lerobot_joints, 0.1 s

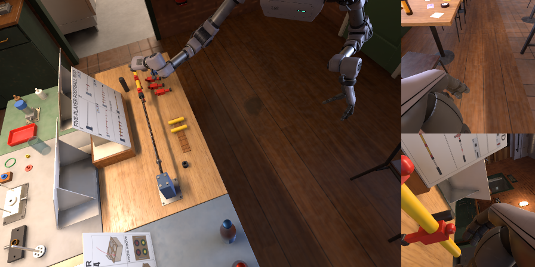R joints 25 35 59 -33 -78 44, 443 -734 1010, -44 -49 -75, 46 -84 28, 39, tips 15 20 124, 23 73 125, 5 74 125, -11 40 66, -27 38 60. L joints -36 23 135 0 -74 98, 301 345 915, 29 -42 -86, -35 -88 31, 96, tips 15 12 123, 26 -105 124, 5 -106 125, -16 -106 122, -40 -102 103. Torso joints 536. Base. Camera 1223 150 1873, -47 -33 -82, -42 90 -11
{"right_j1.pos": 24.7, "right_j2.pos": 34.9, "right_j3.pos": 58.7, "right_j4.pos": -33.0, "right_j5.pos": -77.8, "right_j6.pos": 44.4, "right_grip.pos": 40, "right_thumb_x.pos": 14.8, "right_thumb_y.pos": 19.7, "right_thumb_z.pos": 124.2, "right_index_x.pos": 22.9, "right_index_y.pos": 73.5, "right_index_z.pos": 125.2, "right_middle_x.pos": 5.0, "right_middle_y.pos": 73.5, "right_middle_z.pos": 124.9, "right_ring_x.pos": -11.3, "right_ring_y.pos": 40.3, "right_ring_z.pos": 66.2, "right_little_x.pos": -27.1, "right_little_y.pos": 37.9, "right_little_z.pos": 59.5, "left_j1.pos": -35.7, "left_j2.pos": 22.9, "left_j3.pos": 134.7, "left_j4.pos": -0.2, "left_j5.pos": -74.1, "left_j6.pos": 97.8, "left_grip.pos": 100, "left_thumb_x.pos": 15.0, "left_thumb_y.pos": 12.0, "left_thumb_z.pos": 123.1, "left_index_x.pos": 25.9, "left_index_y.pos": -105.5, "left_index_z.pos": 124.4, "left_middle_x.pos": 5.0, "left_middle_y.pos": -106.2, "left_middle_z.pos": 125.3, "left_ring_x.pos": -16.1, "left_ring_y.pos": -106.4, "left_ring_z.pos": 121.7, "left_little_x.pos": -39.7, "left_little_y.pos": -102.1, "left_little_z.pos": 103.2, "t1.pos": 536.1, "forward.pos": 0.0, "left.pos": 0.0, "turn_left.pos": 0.0}

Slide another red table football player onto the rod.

{"right_j1.pos": 23.1, "right_j2.pos": 34.3, "right_j3.pos": 62.0, "right_j4.pos": -32.5, "right_j5.pos": -81.8, "right_j6.pos": 53.4, "right_grip.pos": 41, "right_thumb_x.pos": 14.9, "right_thumb_y.pos": 19.4, "right_thumb_z.pos": 124.2, "right_index_x.pos": 23.0, "right_index_y.pos": 73.5, "right_index_z.pos": 125.1, "right_middle_x.pos": 5.0, "right_middle_y.pos": 73.6, "right_middle_z.pos": 124.8, "right_ring_x.pos": -11.5, "right_ring_y.pos": 40.2, "right_ring_z.pos": 65.6, "right_little_x.pos": -27.4, "right_little_y.pos": 37.8, "right_little_z.pos": 59.6, "left_j1.pos": -35.7, "left_j2.pos": 22.9, "left_j3.pos": 134.7, "left_j4.pos": -0.2, "left_j5.pos": -74.1, "left_j6.pos": 97.7, "left_grip.pos": 100, "left_thumb_x.pos": 15.0, "left_thumb_y.pos": 11.9, "left_thumb_z.pos": 123.1, "left_index_x.pos": 25.9, "left_index_y.pos": -105.4, "left_index_z.pos": 124.4, "left_middle_x.pos": 5.0, "left_middle_y.pos": -106.2, "left_middle_z.pos": 125.3, "left_ring_x.pos": -16.1, "left_ring_y.pos": -106.4, "left_ring_z.pos": 121.7, "left_little_x.pos": -39.7, "left_little_y.pos": -102.0, "left_little_z.pos": 103.2, "t1.pos": 536.1, "forward.pos": 0.0, "left.pos": 0.0, "turn_left.pos": 0.0}
